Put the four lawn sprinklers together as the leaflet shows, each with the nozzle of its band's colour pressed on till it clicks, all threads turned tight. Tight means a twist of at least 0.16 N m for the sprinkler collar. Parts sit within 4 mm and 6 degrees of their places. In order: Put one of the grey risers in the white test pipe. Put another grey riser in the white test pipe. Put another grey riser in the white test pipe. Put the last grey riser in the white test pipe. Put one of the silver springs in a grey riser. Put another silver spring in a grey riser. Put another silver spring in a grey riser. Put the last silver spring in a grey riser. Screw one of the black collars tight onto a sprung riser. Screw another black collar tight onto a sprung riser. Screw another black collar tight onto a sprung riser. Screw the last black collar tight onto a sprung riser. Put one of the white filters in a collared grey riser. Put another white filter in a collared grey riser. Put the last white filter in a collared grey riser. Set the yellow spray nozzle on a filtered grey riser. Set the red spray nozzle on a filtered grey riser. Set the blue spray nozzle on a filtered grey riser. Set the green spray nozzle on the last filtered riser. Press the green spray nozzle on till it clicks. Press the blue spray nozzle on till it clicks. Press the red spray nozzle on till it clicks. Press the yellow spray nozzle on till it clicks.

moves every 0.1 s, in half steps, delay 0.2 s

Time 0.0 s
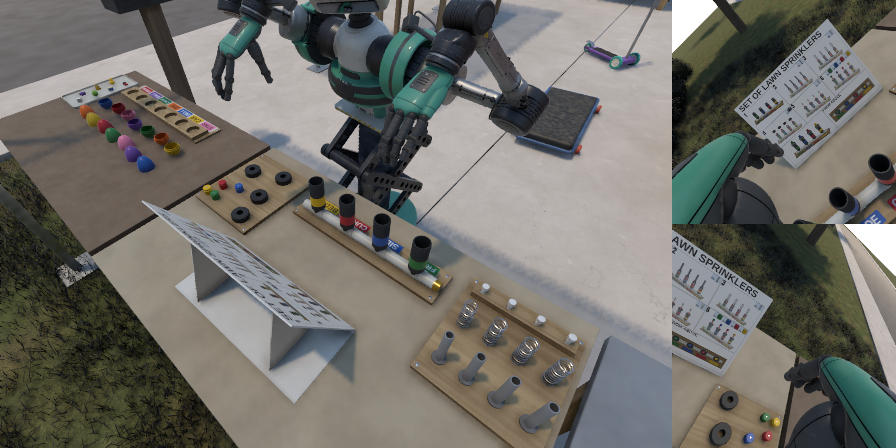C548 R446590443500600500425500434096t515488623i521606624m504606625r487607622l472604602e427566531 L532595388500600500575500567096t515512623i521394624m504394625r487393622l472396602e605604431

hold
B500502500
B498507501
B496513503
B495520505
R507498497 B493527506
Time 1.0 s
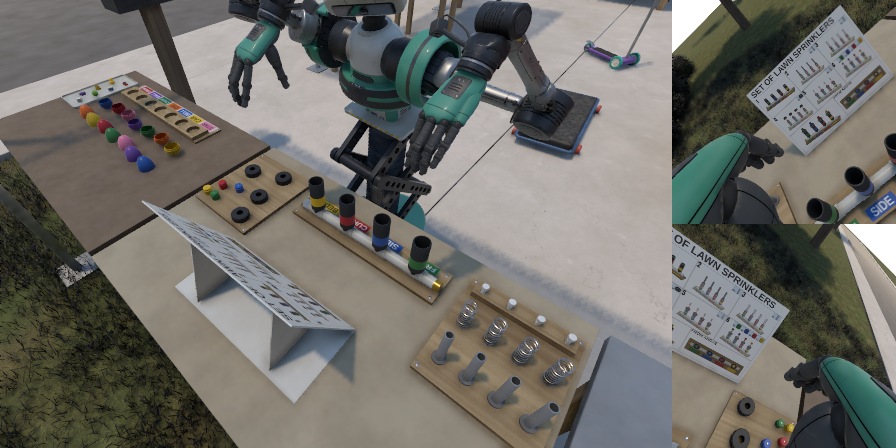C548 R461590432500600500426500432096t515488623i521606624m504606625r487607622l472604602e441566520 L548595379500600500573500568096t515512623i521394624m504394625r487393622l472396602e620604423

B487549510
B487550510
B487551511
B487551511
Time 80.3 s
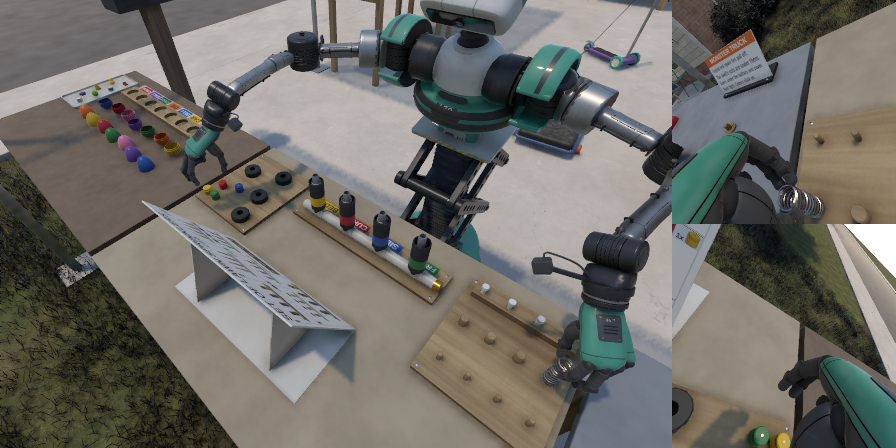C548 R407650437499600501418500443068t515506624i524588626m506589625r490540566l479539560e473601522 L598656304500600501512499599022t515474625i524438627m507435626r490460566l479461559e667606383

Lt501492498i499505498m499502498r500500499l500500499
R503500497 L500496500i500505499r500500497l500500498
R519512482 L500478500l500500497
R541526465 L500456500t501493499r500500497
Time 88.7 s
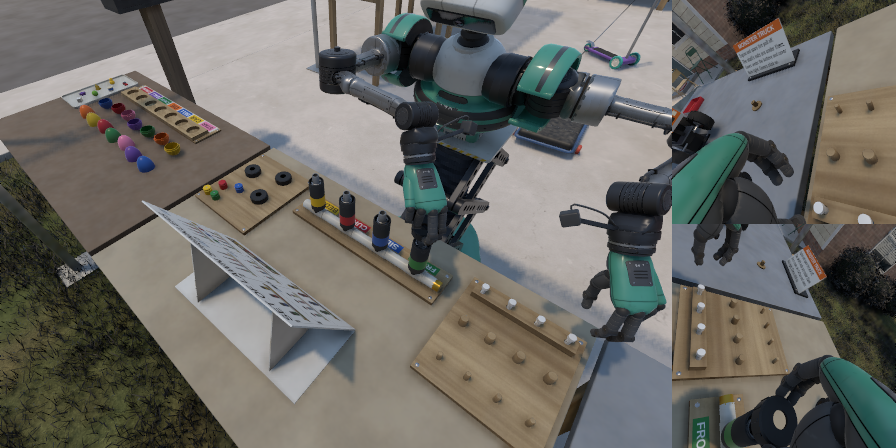C548 R543633366497600501516502401048t515515624i524578625m506577626r490541561l478540555e500592464 L613645321501600501504499600038t515480625i524427625m506427625r490460566l479461559e683598397

R500526500
R501526501
R500522503500508500500
R500514503501544499500
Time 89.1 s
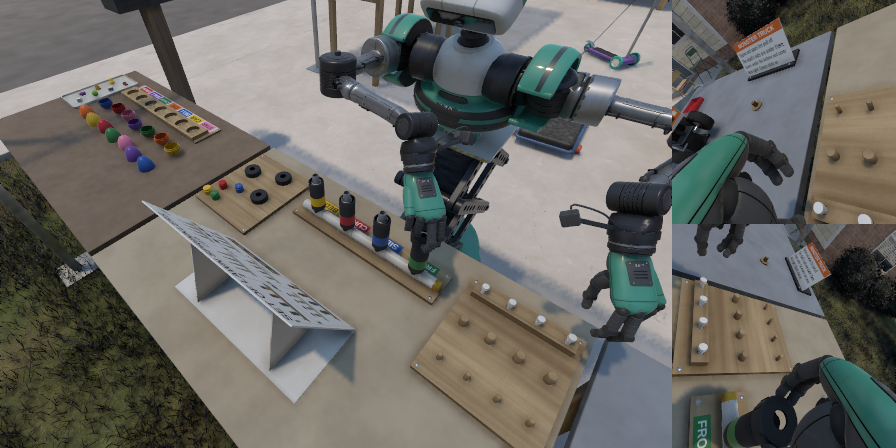C548 R543638366497600501516502401048t515515624i524578625m506577626r490541561l478540555e499595464 L613645321501600501504499600038t515480625i524427625m506427625r490460566l479461559e683598397

R499506501501584499500
R500500500500606500500
R500500500500602500500e558492460
R500500500500568500500
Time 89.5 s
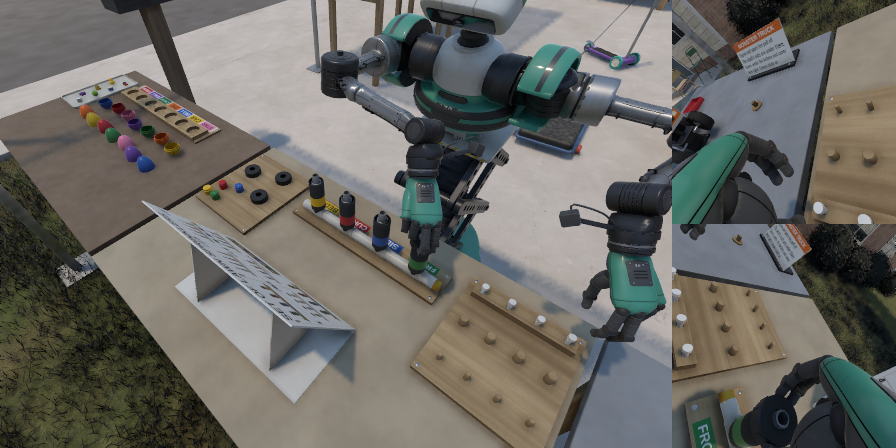C548 R543641366499600503478502403048t515515624i524578625m506577625r490541561l478540555e504591460 L613645321501600501504499600038t515480625i524427625m506427625r490460566l479461559e683598397

Rt502505500m500497499r500501499l500500499
hold
R499500501
Rt501504500i500499500
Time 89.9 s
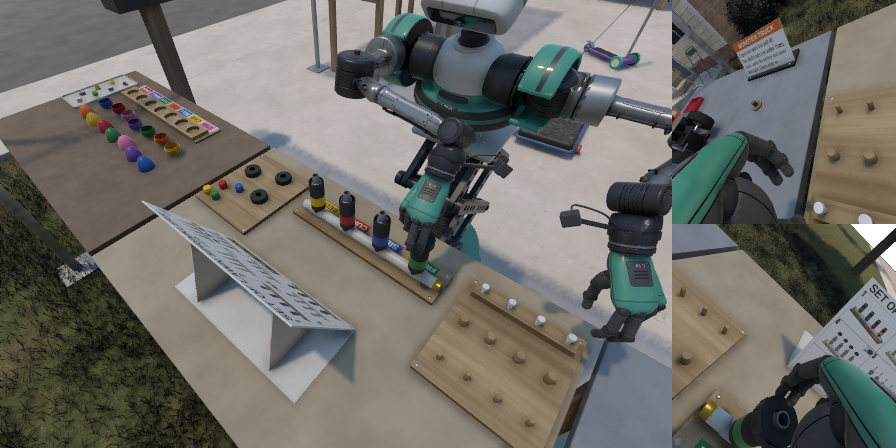C548 R543641366500600503442502419048t515514624i524577625m506577625r490542560l478541555e510591457 L613645321501600501504499600038t515480625i524427625m506427625r490460566l479461559e683598397

R500502500499500501500t500501500m500499500
R499504499496500501500t499499500i500501500m500501500
Rt499499500i500502500m500502500
R496502496t500498500i500503500m500503500
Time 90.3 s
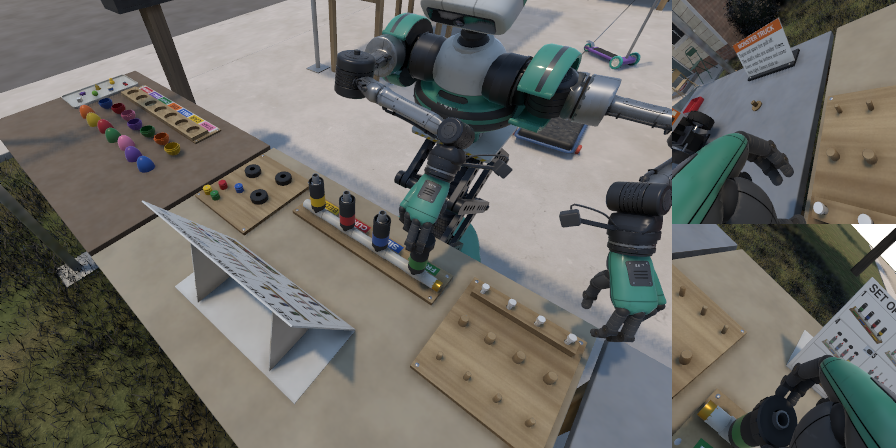C548 R543641366499600502442501419049t516513625i524577625m506577625r490542560l478540554e509591457 L613645321501600501504499600038t515480625i524427625m506427625r490460566l479461559e683598397

R495500491t500498500i500503500m500503500
R493500484t500495500i500506500m500507500r500499501l500500501
R503500465500496500500r500498503l500500502
R509502445500490500500r500499504l500500503
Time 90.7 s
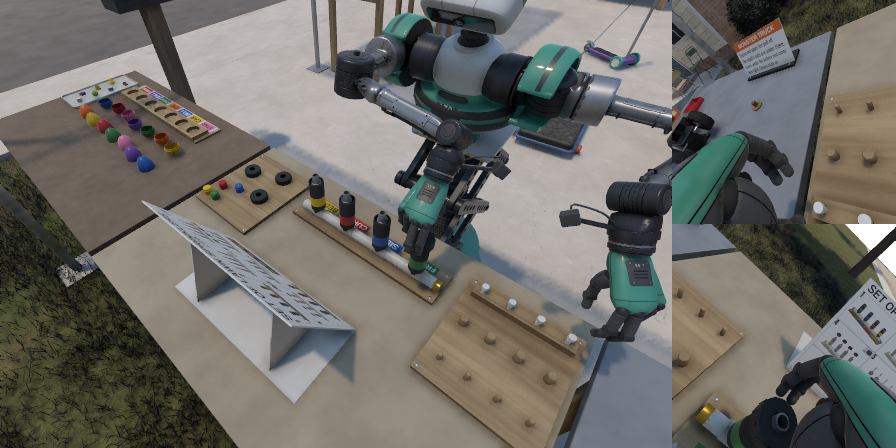C548 R542641365499600501442500419057t515508625i524581625m506580625r490542560l478540554e510592456 L613645321501600501504499600038t515480625i524427625m506427625r490460566l479461559e683598397

R499502438500488500500t502506500r500499504l500500502
R474502445499488501500t500510500r500500502l500500502
R450502470499488501500t496512500r500500502
R439502496497486500500t492512500
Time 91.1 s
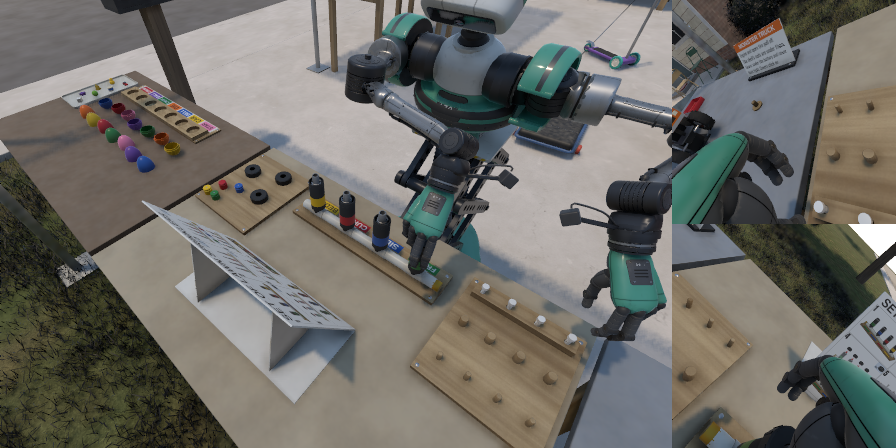C548 R543641355500600502447501415071t521499624i524585625m506585625r490540564l478540557e519594452 L613645321500600501504499600038t515480625i524427625m506427625r490460566l479461559e683598397

R445502526499486501500t489508500l501500501
R464504550500486500500l501499502
R504504557500484500500t487492500l501499501
R536502551500484500500t491487500
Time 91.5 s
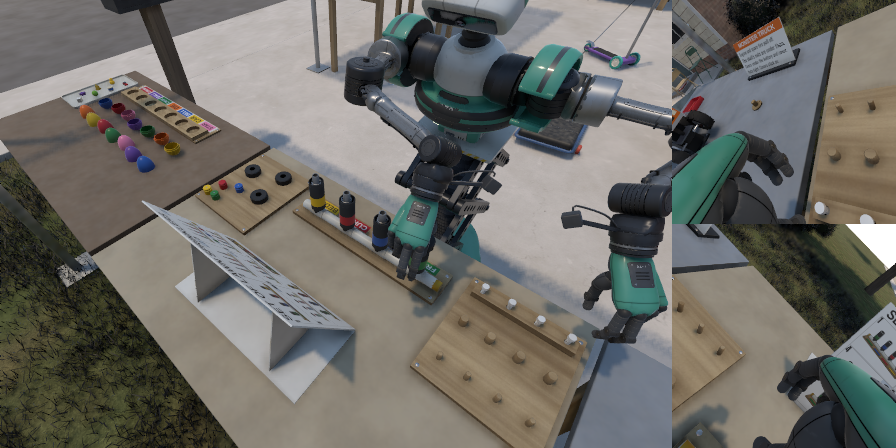C548 R533642355499600501454500411049t519521623i524585625m506585625r490540566l478540558e510594456 L613645320501600501504499600038t515480625i524427625m506427625r490460566l479461559e683598396

R560502526500484500500t495486500
R567502498500486500500t502488501
R556502469501486499500t508493501
R536502450500488500500t513500502
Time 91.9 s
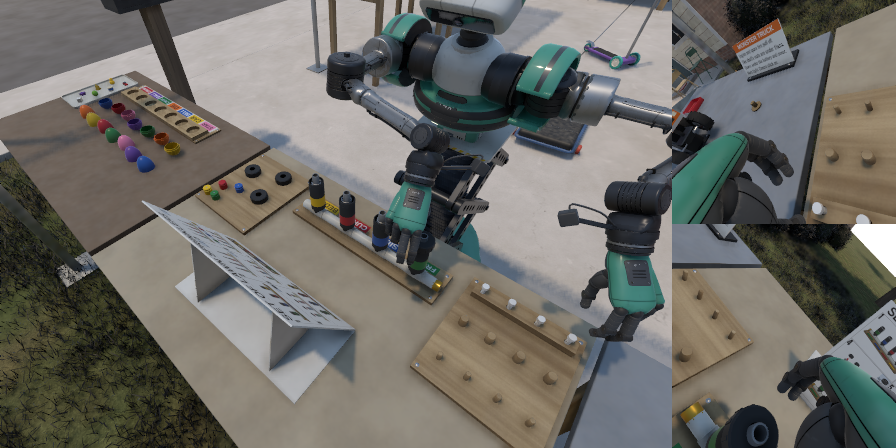C548 R539642363499600501464500407064t502506622i524585625m506585625r490540566l479539559e506594459 L612645321501600501504499600038t515480625i524427625m506427625r490460566l479461559e683598397

R502502441500488500500t513508502
R471504445500488500500t506513501
R447504473499488499500t498515501
R439504502497486500500t493513500
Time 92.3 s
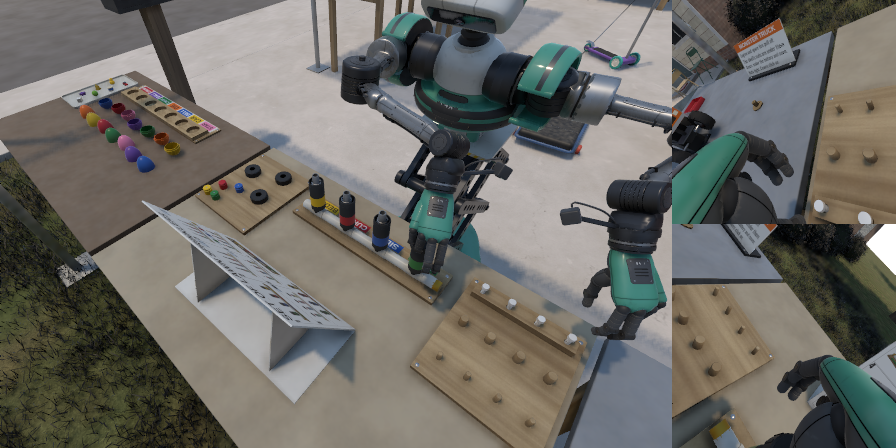C548 R546642354499600502473501404074t522496624i524585625m506585625r490540566l479539559e516595453 L614645321500600501503499600038t515480625i524427625m506427625r490460566l479461559e683598397

R446504533499486501500t487507500
R470504553499484501500t484496500e432510541
R508506561500484500500t487486501
R541504552500484500500t494482501
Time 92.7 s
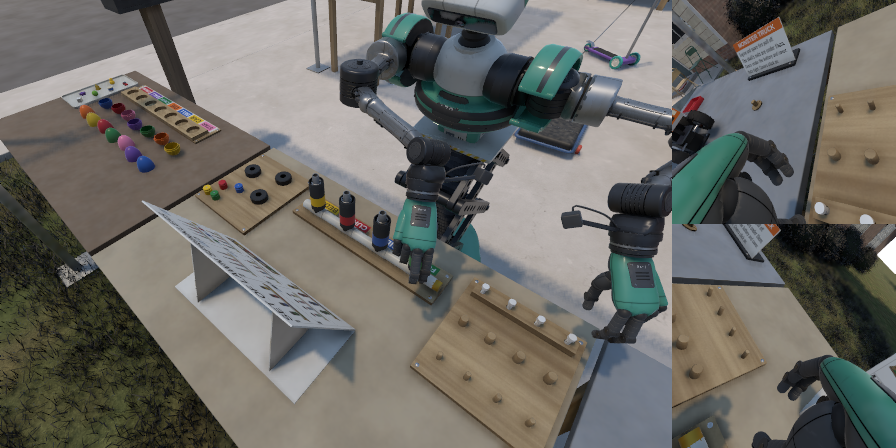C548 R536642354500600501480501402046t519524623i524585625m506585625r490540566l479539559e506596458 L613645320501600501504499600038t515480625i524427625m506427625r490460566l479461559e683598396

R564502525500486500500t499484500
R572502495500486500500t505489500
R562502464500486500500t509496501
R539502439500486500500t511503501
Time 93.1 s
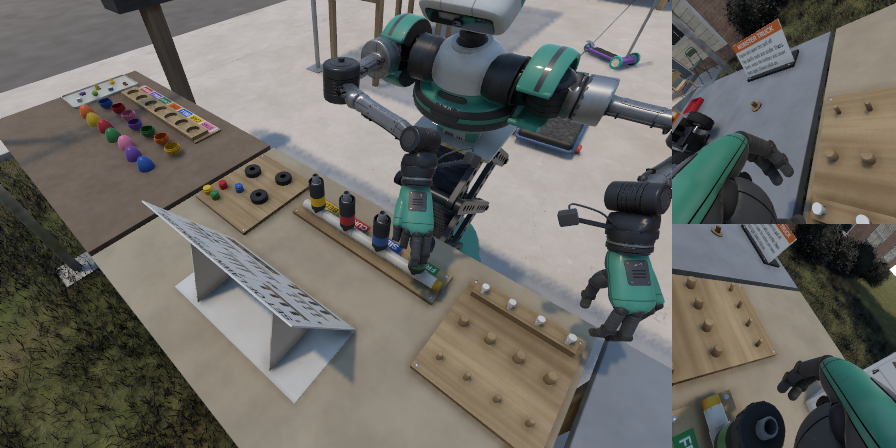C548 R542643362499600501490501400068t504502623i524585625m506585625r490540566l479539559e504597460 L612644321501600501504499600038t515480625i524427625m506427625r490460566l479461559e683598397

R498504428500488500500t506508501
R463504436500488500500t500510500
R433502472499488499500t496509500
R422498513497486500500t492506500
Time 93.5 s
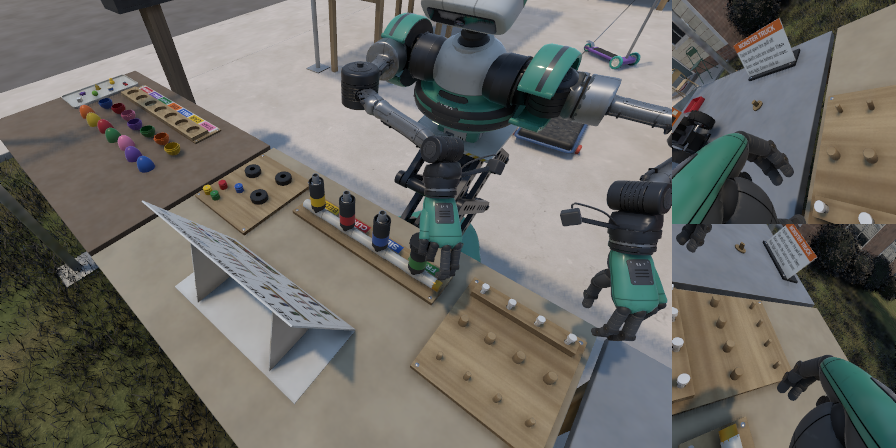C548 R549644351499600502500502400069t523501624i524585625m506585625r490540566l479539559e517599452 L613645321500600501503499600038t515480625i524427625m506427625r490460566l479461559e683598397

R437498553499486501500t491501500
R475498578500486500500t493496500
R521494581499486499500t497496500
R551492570500486500500t500498500
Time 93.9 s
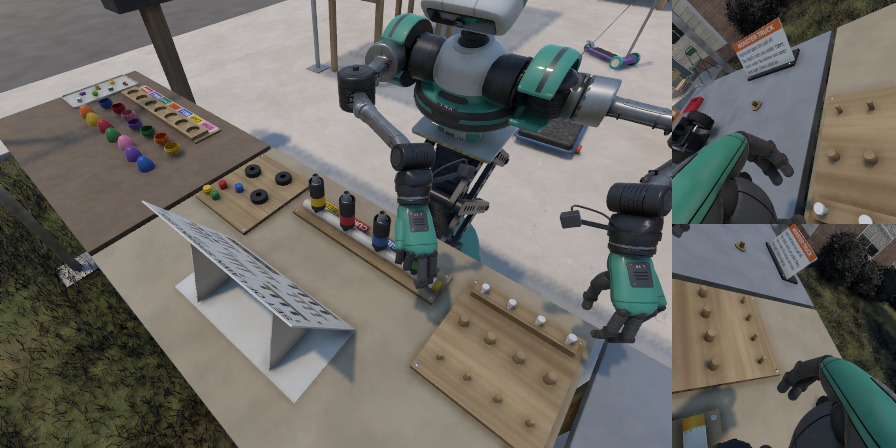C548 R536644355499600501509501400059t514511624i524585625m506585625r490540566l479539559e504600460 L612645321501600501504499600038t515480625i524427625m506427625r490460566l479461559e683598396

R544494541t502498500
R518498516
R501500501501500499500
hold
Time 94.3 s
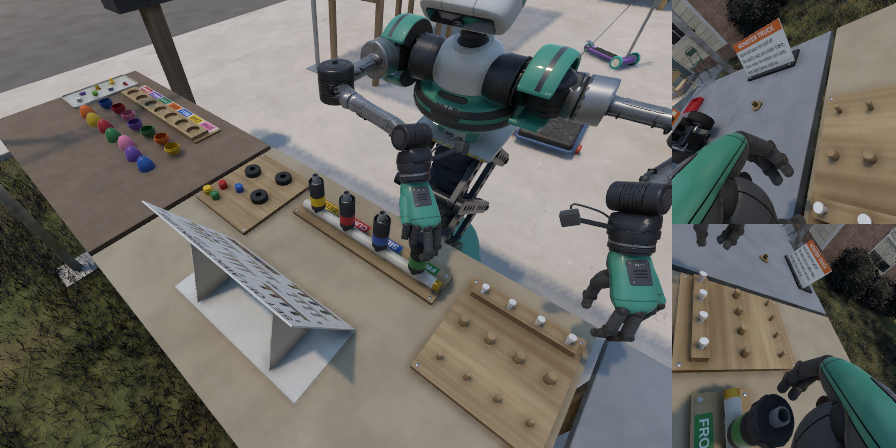C548 R543643367499600500516500401061t514509624i524585625m506585625r490540566l479539559e498599464 L613645321500600501504499600038t515480625i524427625m506427625r490460566l479461559e683598397

hold
R501498501
Rt500506500i500495500m500495500
hold
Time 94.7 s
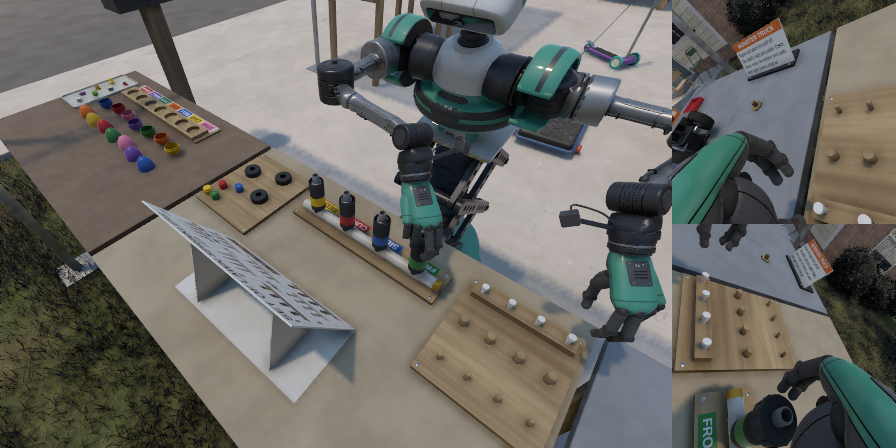C548 R543643367499600501516501401062t515508624i524585625m506585625r490540566l479539559e498599464 L613645321501600501504499600038t515480625i524427625m506427625r490460566l479461559e683598397

Rt500506500i500495500m500495500
Rt500504500i500495500m500495500
Rt500504500i500495500m500495500
Rt500504500i499500500m500495500
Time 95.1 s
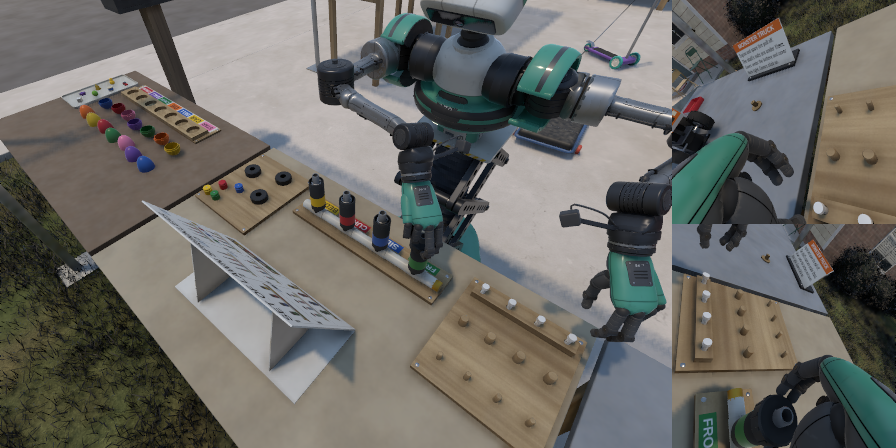C548 R543643367499600501516501401050t515514624i524580625m506579625r490540566l479539559e498599464 L613645321501600501504499600038t515480625i524427625m506427625r490460566l479461559e683598397

Ri499498500m500498500
Rt501513498i499493499m500495498r500500498l500500499
Rt502521496i499488498m500490497r500500497l500500497
Rt502524495i499487498m500488497
R501500501500522500500t502524495i499486498m500487497r500500497
R504500502500564500500r500500497l501501498
R504500502500596500500l501501498
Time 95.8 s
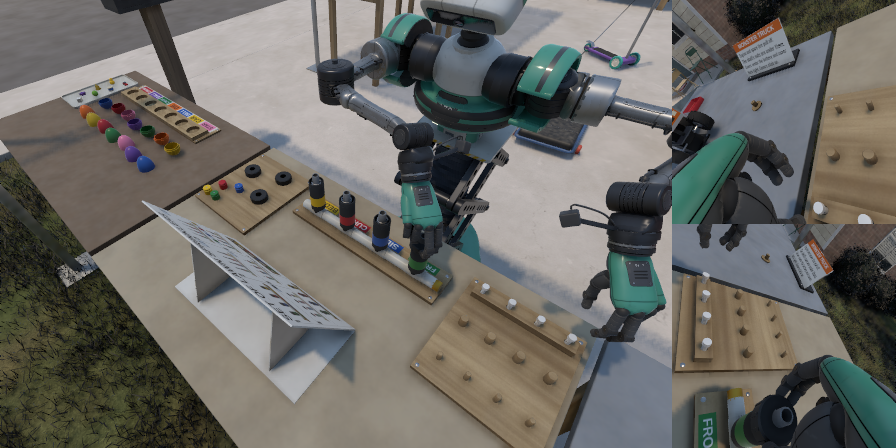C548 R543643367499600501515501401045t515517624i524578625m506577625r490540563l479539556e498599464 L613645321501600501504499600038t515480625i524427625m506427625r490460566l479461559e683598397

R504500502500610500500t506524495r500500497l501501498e555480459
R503500500500612500500l500500498
R501500501500612500500t511524495m499486496r500501497l500500498
R500500503501590501500
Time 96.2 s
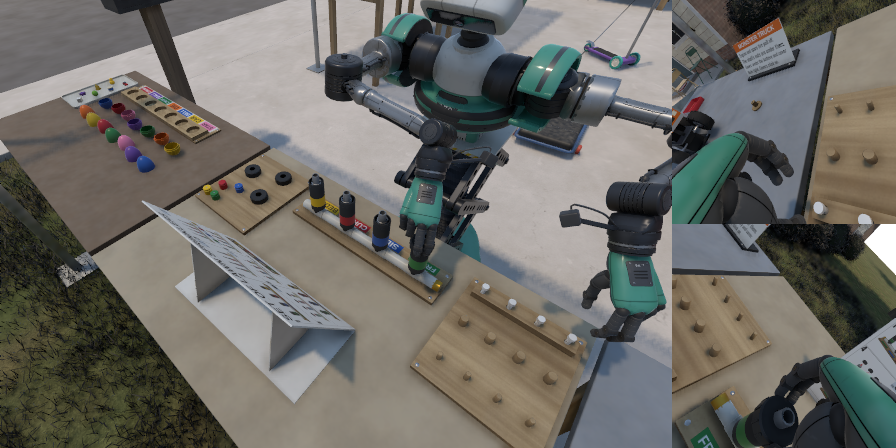C548 R544643366500600501452501413045t508518624i525577625m507579625r490540560l479541554e508594457 L613645321501600501504499600038t515480625i524427625m506427625r490460566l479461559e683599397

R498500504501550501500t513524495m498484496l500501498
hold
Rt509523495r499501499
Rt504521495m498482495
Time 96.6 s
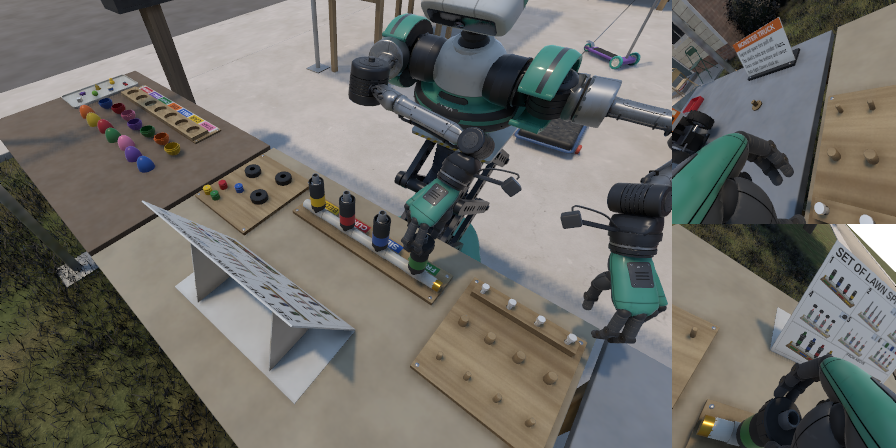C548 R544643365500600500416500445044t514519624i526575625m508580625r490541557l479541552e519594452 L613645320500600501504499600038t515480625i524427625m506427625r490460566l479461559e683599397

Rt500510498i498495499m499491498
R494498511t499500500i500501500m500500501r501499501
R494496511t499499500m500501500
Rt499498500i500501500m500501500
R497488506t498499500i500501500m500502499
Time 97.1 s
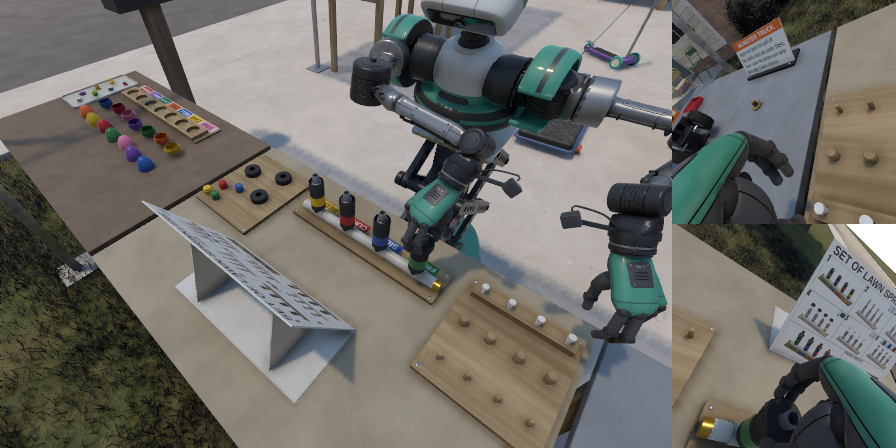C548 R544643366500600500416500446046t519518624i526577625m508581626r490541557l478541551e519593452 L613645320500600501504499600038t515480625i524427625m506427625r490460566l479461559e683599397

R500470503t498498500i499501500m500503500
R499450501t497491500i498508500m499508500r500499502l500499503
R501436501t498489500i498510500m499508500
R484440512m499505500r499501505l501497504
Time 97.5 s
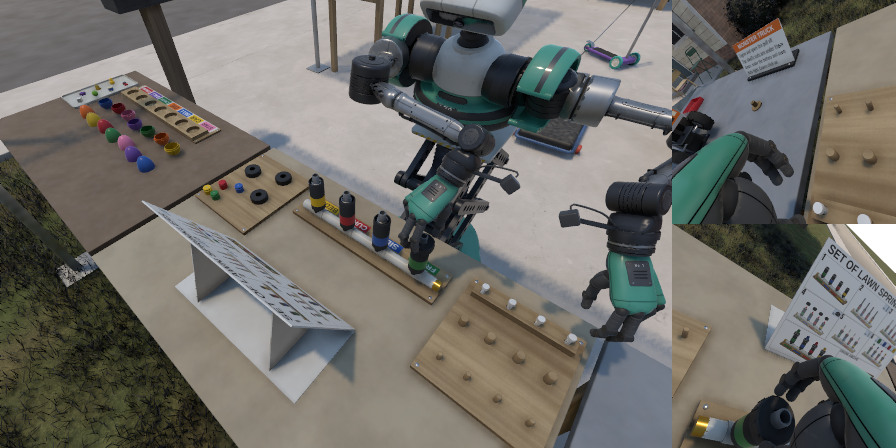C548 R543638367500600501415500447051t517516624i526579625m508584626r491541558l478541551e519591452 L613645321501600501504499600038t515480625i524427625m506427625r490460566l479461559e683599397

R458454531t499496500i499503500m499500500r499500504l500499505
R427474551e425468548
R411490563r500499503 Le501502499
R406496569r500500502l500500502
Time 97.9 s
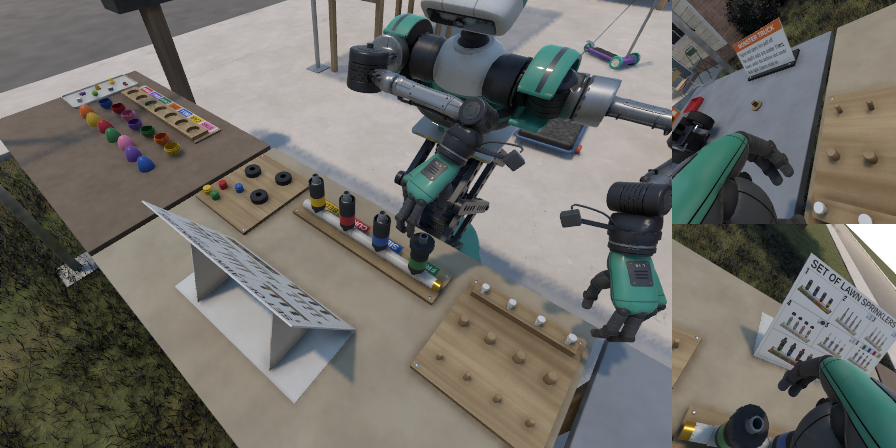C548 R538628370500600500415500447069t516505624i524589626m507590626r490540563l479539557e511585457 L613645321500600501504499600038t515480625i524427625m506427625r490460566l479461559e683598397

R406502569r500500502
R406498566l501500501
R407500567r500500501
R406500569
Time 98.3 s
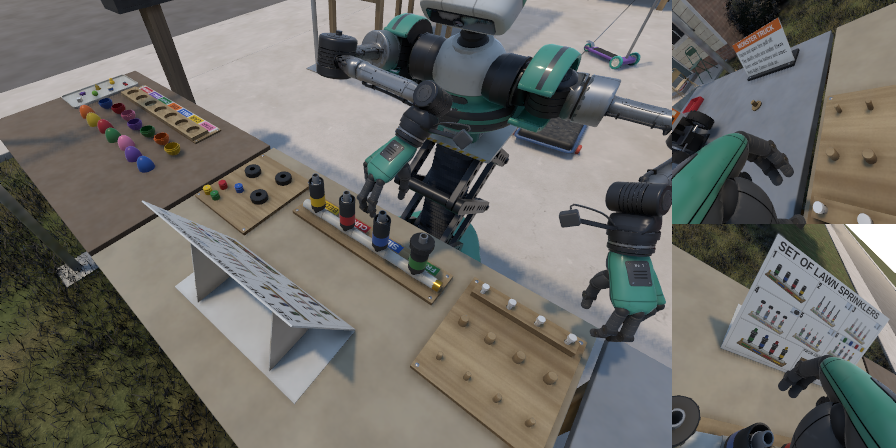C548 R519627384500600500415500447068t515505624i524588626m507589626r490540565l478539559e493584472 L613645321501600501504499600038t515480625i524427625m506427625r490460566l479461559e683599397

R406502569
R404504567
R404504567
R406504569
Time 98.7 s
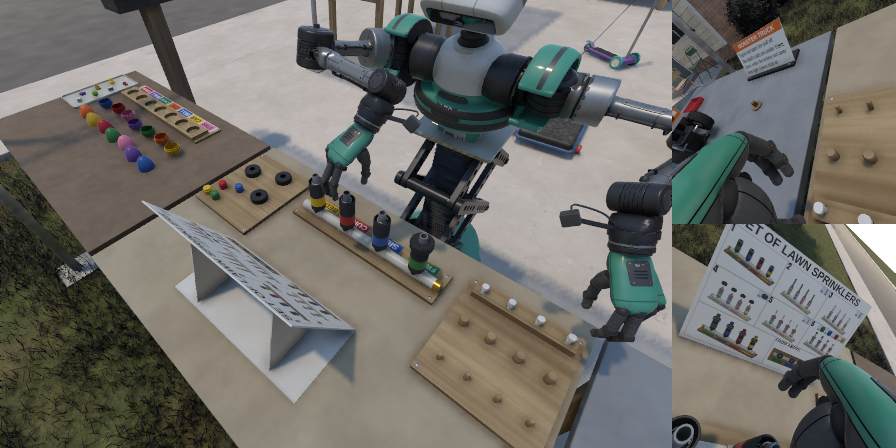C548 R499628398501600500415501447068t515505624i524588626m507589626r490540566l479539559e481585490 L613645321501600501504499600038t515480625i524427625m506427625r490460566l479461559e683599397

R406502569
R406504569
R407506567
R410520565501500501500
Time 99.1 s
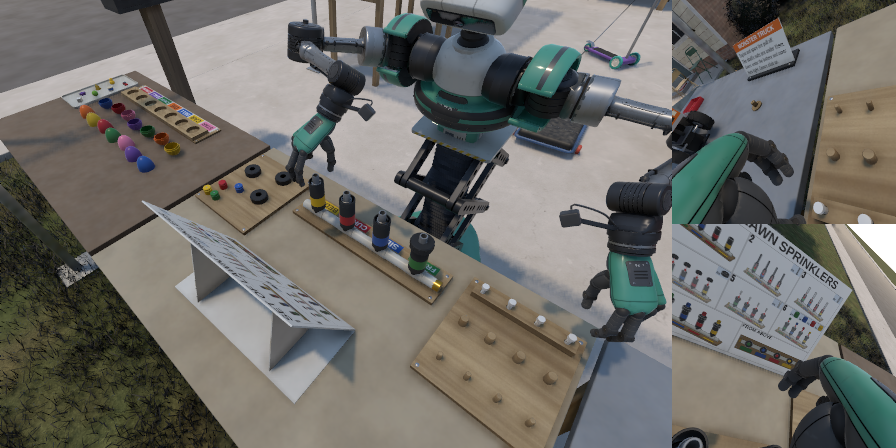C548 R479629412501600501415501447068t515505624i524588626m507589626r490540566l479539559e475589509 L613645321501600501504499600038t515480625i524427625m506427625r490460566l479461559e683599397

R419542559
R425566554
R429576547
R429582544
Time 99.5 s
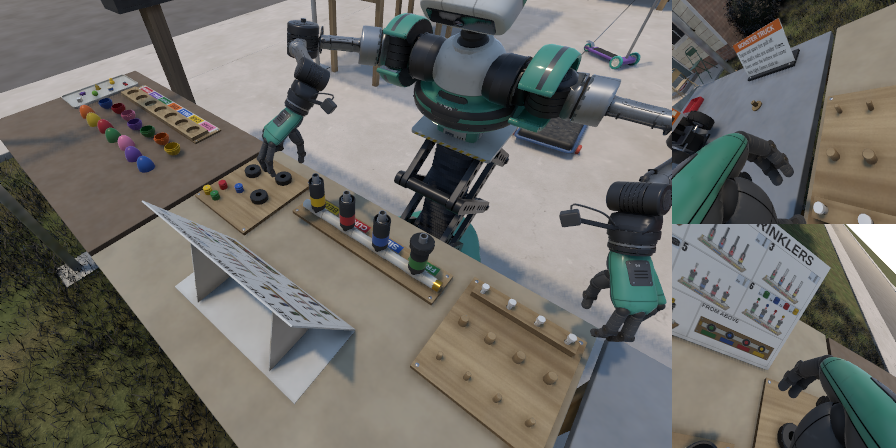C548 R462635425500600501416501447068t515505624i524588626m507589626r490540566l479539560e473594524 L613645321501600501504499600038t515480625i524427625m506427625r490460566l479461559e683599397

R431582543
R432578539
R438574536
R449560528499502501500
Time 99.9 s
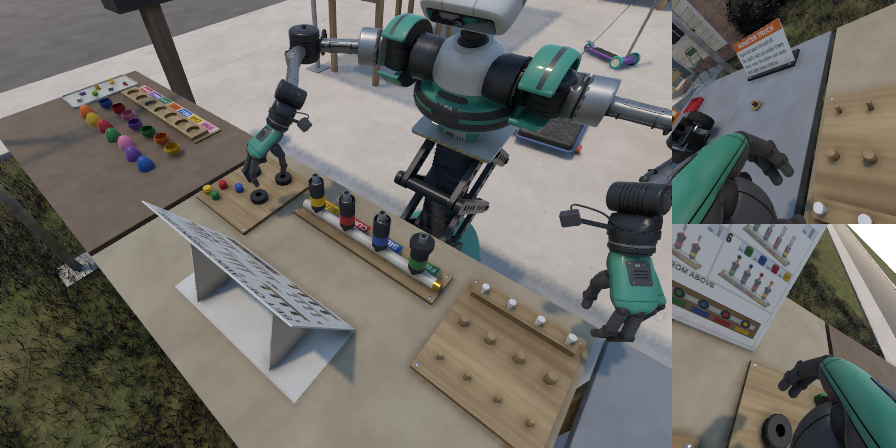C548 R447652433501600501416501446068t515505624i524588626m507589626r490540566l479539560e474600532 L613645321501600501504499600038t515480625i524427625m506427625r490460566l479461559e683599397

R464540520
R481520509
R493508504
hold
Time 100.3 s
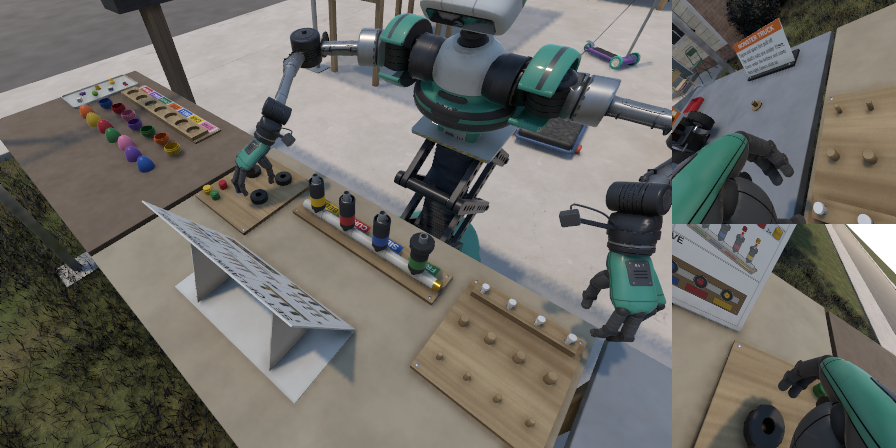C548 R437663438500600501415501447068t515505624i524588626m507589626r490540566l479539560e474603534 L613645321501600501504499600038t515480625i524427625m506427625r490460566l479461559e683599397

hold
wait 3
R503498500
hold
R500498500
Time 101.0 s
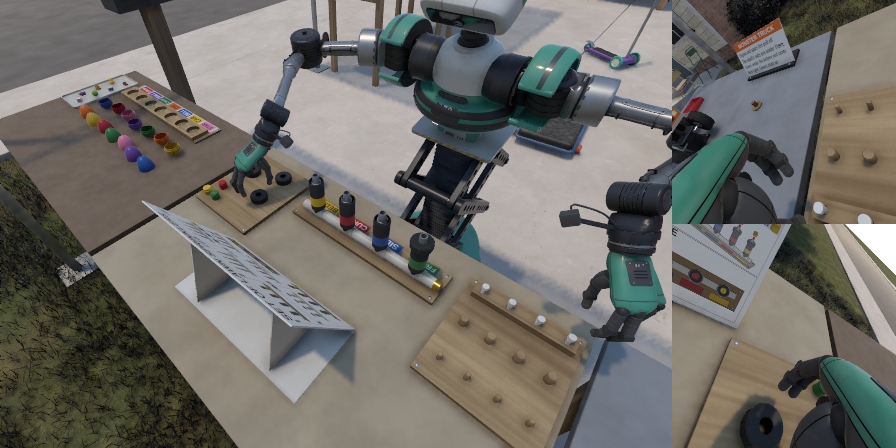C548 R437663439500600501415500447068t515505624i524588626m507589626r490540566l479539560e474603534 L613645321501600501504499600038t515480625i524427625m506427625r490460566l479461559e683599397

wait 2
R500514500t500503500i500498500m500497500
R500530500503500500500t500505500i500496500m500495500
R501540501i500496500m500495500
R501536499t500505500i500496500m500495500
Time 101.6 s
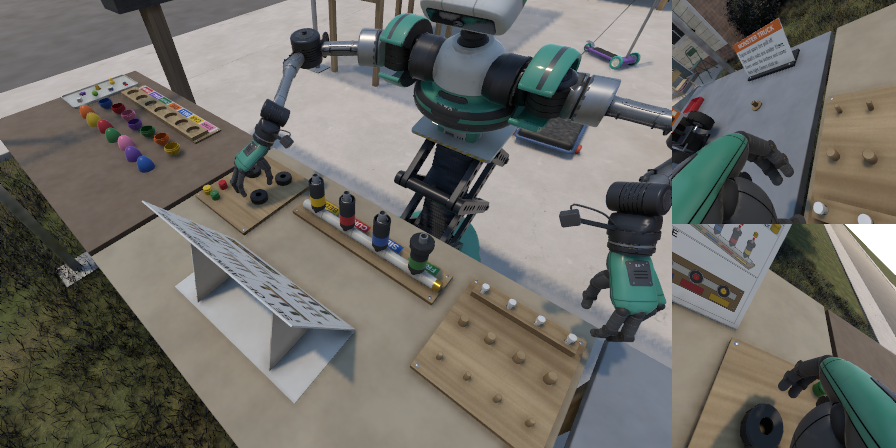C548 R437665438500600501415501447066t515507624i524588626m507587626r490540566l479539560e474604534 L613645321501600501504499600038t515480625i524427625m506427625r490460566l479461559e683599397

R500522500t500504500i500496500m500495500
Rt500504500i500496500m500495500
Rt500504500i500495500m500494500
R501500501t500504500i500495500m500494500
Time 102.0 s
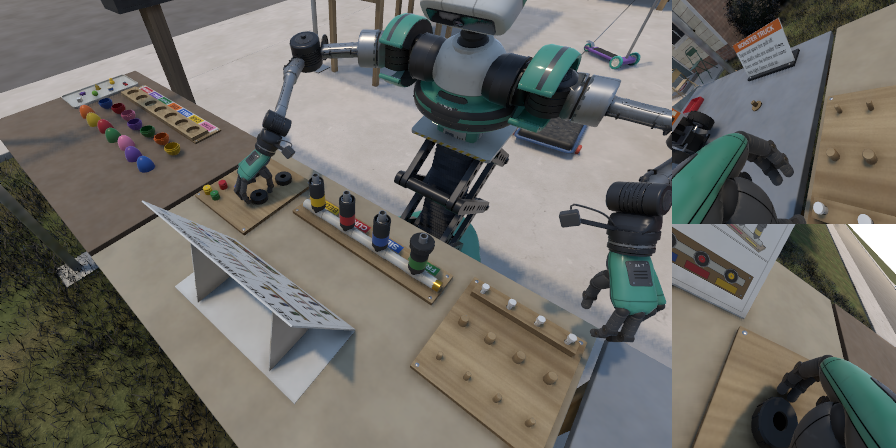C548 R437671438500600502415501447054t515512624i524582626m506581626r490540566l479539560e474605533 L613645321501600501504499600038t515480625i524427625m506427625r490460566l479461559e683599397

Rt500504500i500495500m500497500
Rt499499500i500495500m500500499
R500496500t500501500i500499500m500498499
R500484500t500506500i500498500m500496499r500501499l500500499
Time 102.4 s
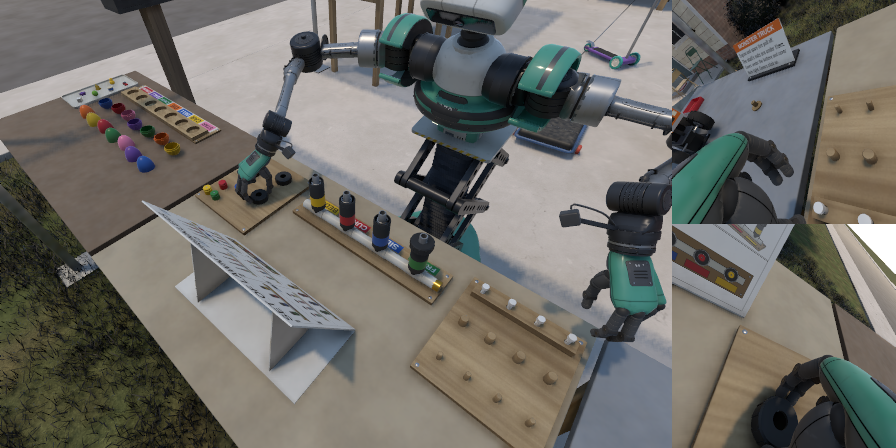C548 R437671439500600502415501447048t515514625i524577626m506577626r490540566l479539560e474605533 L613645321501600501504499600038t515480625i524427625m506427625r490460566l479461559e683599397

R504466499500498500500r500500497l500500497
R520444489499490501500
R540426476499482501500m500496499r500500497
R559418467500478500500i499497499r500501498l500500498
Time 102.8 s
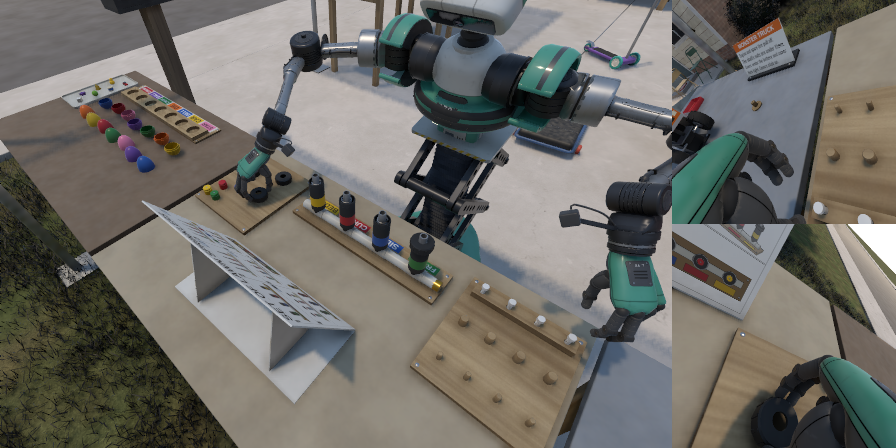C548 R438667438500600502416501446048t515514625i524577626m506577625r490540564l479539558e474604534 L613645321501600501504499600038t515480625i524427625m506427625r490460566l479461559e683599397

R568420461501474499500r500501498e498472489
R571422459501472499500
R571420459500470500500t501506499i500498500r500501498l500501499
R569420457500470500500
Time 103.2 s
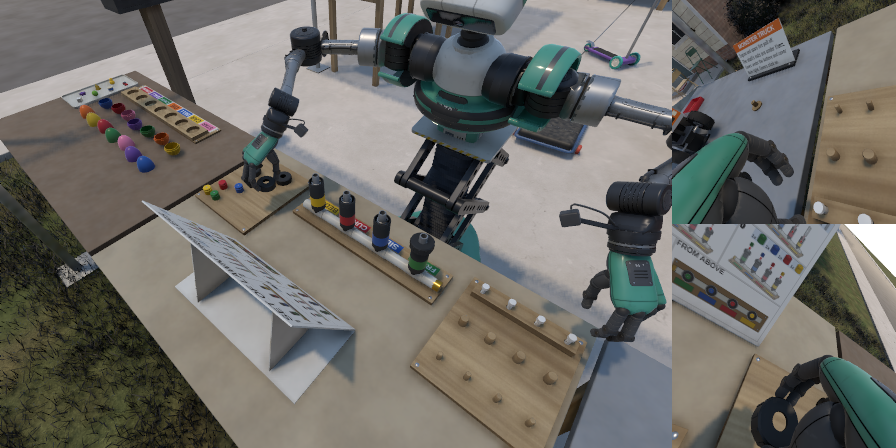C548 R450650432499600502426501433048t515514625i523576625m506576625r490541561l479540555e474599532 L613645321501600501504499600038t515480625i524427625m506427625r490460566l479461559e683599397

R568422456500470500500
R572428452499472499500
R578438449499472499500
R585462445501472499500
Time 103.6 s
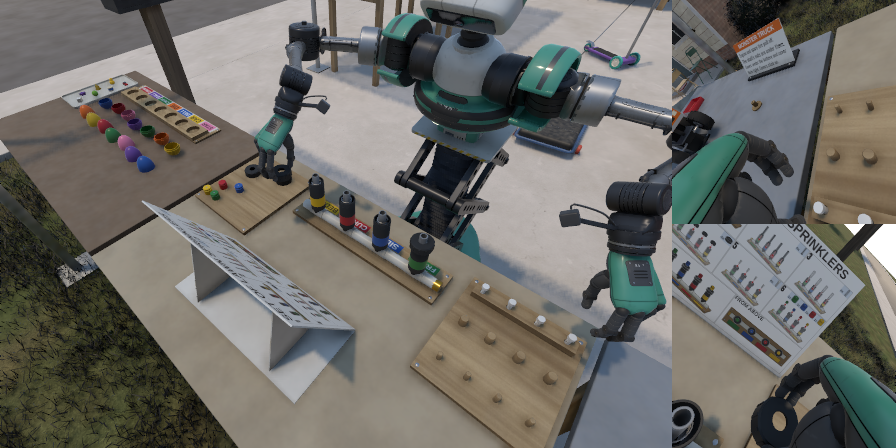C548 R464634423499600501441500419048t516514624i524577625m506576625r490542560l478540555e473594526 L613645321501600501504499600038t515480625i524427625m506427625r490460566l479461559e683599397

R590482441501470499500e501484442
R593496438500470500500e504488436
R594500437499472499500e507492434
R594500437499472499500e511490430
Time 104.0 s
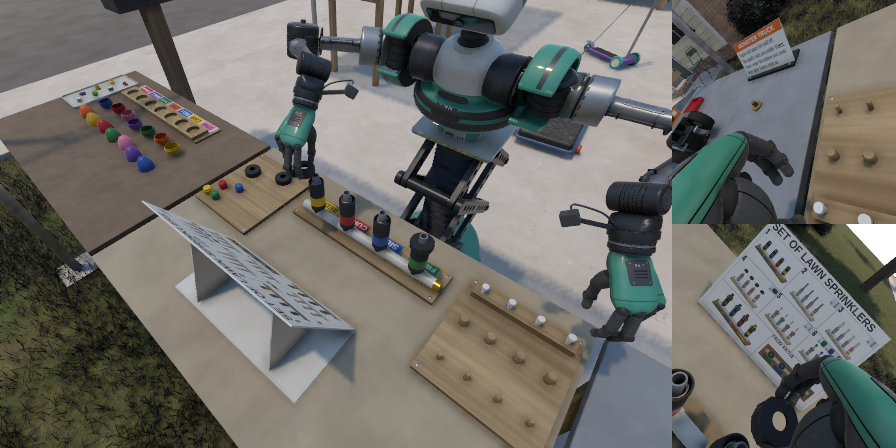C548 R482628411499600502460501409048t516514624i524577625m506576625r490542560l478540555e474591513 L613645321501600501504499600038t515480625i524427625m506427625r490460566l479461559e683599396

R596504438499472499500
R594504437499472501500
R593506438500472500500
R588510442499472499500
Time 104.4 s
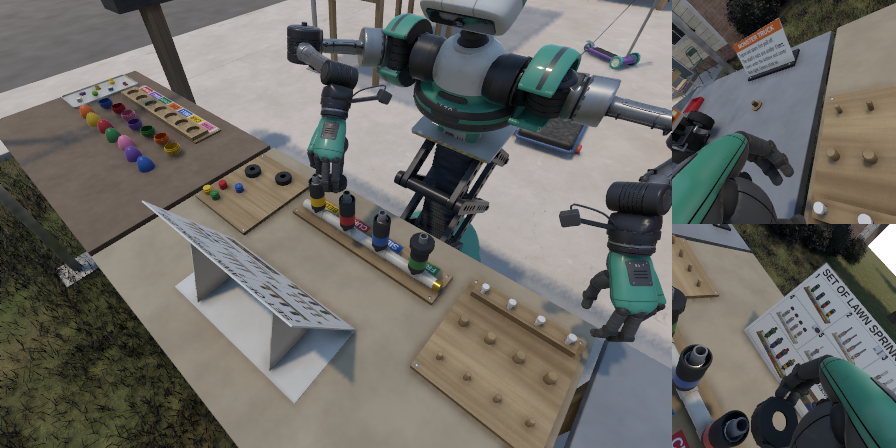C548 R502628398499600501479501402047t516514624i524577625m506576625r490542560l478540555e477590498 L613645321501600501504499600038t515480625i524427625m506427625r490460566l479461559e683599397

R582512448499474499500
R562510461499482499500
R541506473497488500500
R519504488
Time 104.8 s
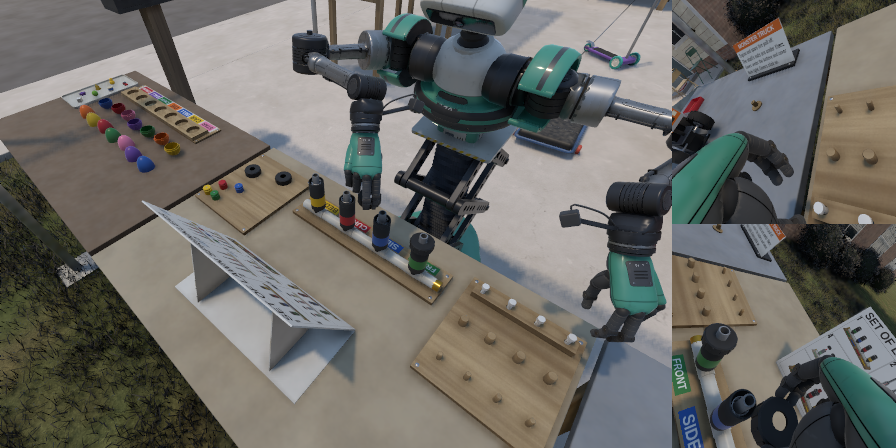C548 R519630387499600501498501400047t516514624i524577625m506576625r490542560l478540555e482591485 L613645321501600501504499600038t515480625i524427625m506427625r490460566l479461559e683599397

R506502497500498500500t499506500
hold
hold
R499504499
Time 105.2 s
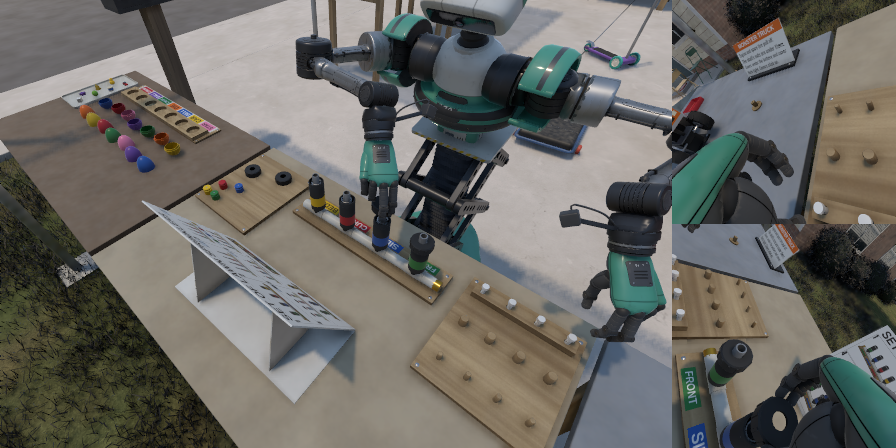C548 R523631384499600501501501400048t516514625i524577625m506576625r490542560l478540555e483591483 L613645321501600501504499600038t515480625i524427625m506427625r490460566l479461559e683599397

R499512499501500501500
R499520499
R500524500
R500524500
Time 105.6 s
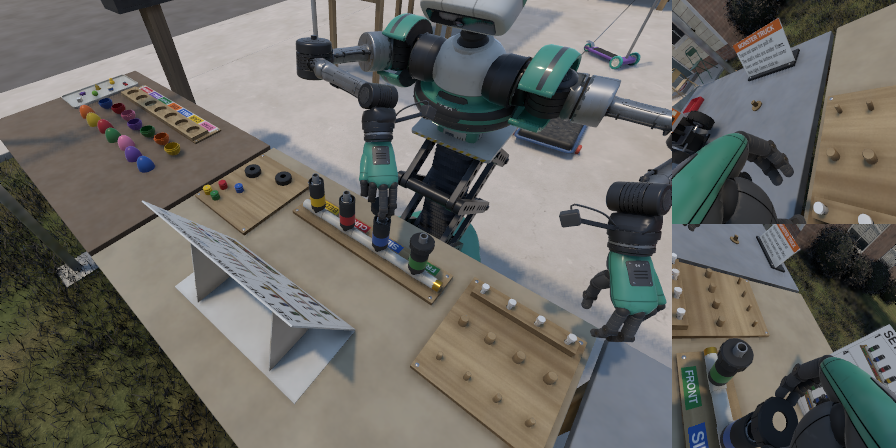C548 R523633384498600501502501400048t515514625i524576625m506576625r490542560l478540555e484592483 L613645321501600501504499600038t515480625i524427625m506427625r490460566l479461559e683599397

R500524500
R501526501
R501524501501508501500
R499514501501544501500
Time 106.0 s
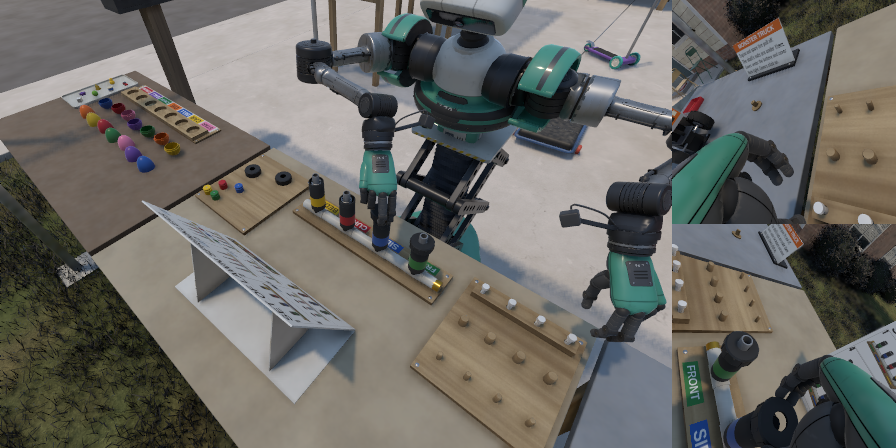C548 R523638384498600501502501400048t515514625i524576625m506576625r490542560l478540555e483594483 L613645321501600501504499600038t515480625i524427625m506427625r490460566l479461559e683599397

R500504500500582500500
R499500501500604500500
R499498501500604500500
R499498501499568501500
